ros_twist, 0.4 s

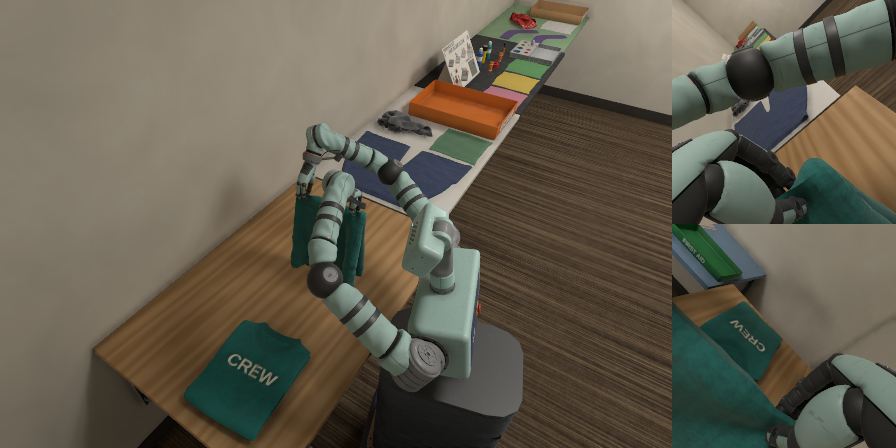R 555 -240 383, 0 1 -100, 27 96 0, 2, tips 10 34 103, 14 49 105, 4 50 104. L 380 -208 383, 0 1 -100, 10 100 1, 3, tips 15 -33 103, 19 -48 106, 4 -49 105. Base. Camera 99 799 1302, 24 -69 -68, -95 -32 0

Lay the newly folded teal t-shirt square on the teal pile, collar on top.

right_twist: {linear: {x: 0.001, y: 0.006, z: 0.001}, angular: {x: 0.00, y: 0.00, z: 0.00}}
right_gripper: {position: 0.000}
right_thumb: {thumb_x: 0.000, thumb_y: 0.000, thumb_z: 0.000}
right_index: {index_x: 0.000, index_y: 0.000, index_z: 0.000}
right_middle: {middle_x: 0.000, middle_y: 0.000, middle_z: 0.000}
left_twist: {linear: {x: 0.002, y: 0.006, z: 0.001}, angular: {x: 0.00, y: 0.00, z: 0.00}}
left_gripper: {position: 0.000}
left_thumb: {thumb_x: 0.000, thumb_y: 0.000, thumb_z: 0.000}
left_index: {index_x: 0.000, index_y: 0.000, index_z: 0.000}
left_middle: {middle_x: 0.000, middle_y: 0.000, middle_z: 0.000}
cmd_vel: {linear: {x: 0.039, y: 0.159}, angular: {z: -0.001}}
